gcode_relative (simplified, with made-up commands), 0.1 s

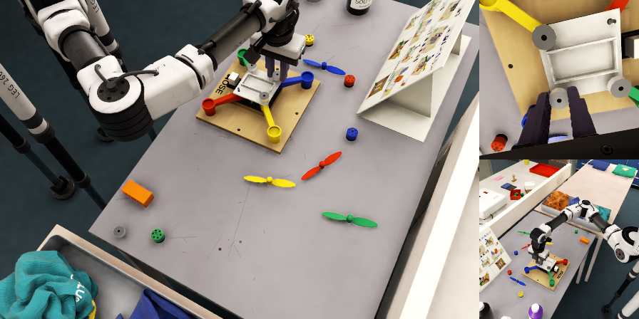R 666 169 87, 0 0 -100, -100 -2 0, 21. Base. Camera 965 -440 896, -29 40 -87, 87 48 -7

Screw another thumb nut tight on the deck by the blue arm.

G91 G1 X0.0 Y0.0 Z0.0 A0.0 B0.0 C-0.3 S36.4
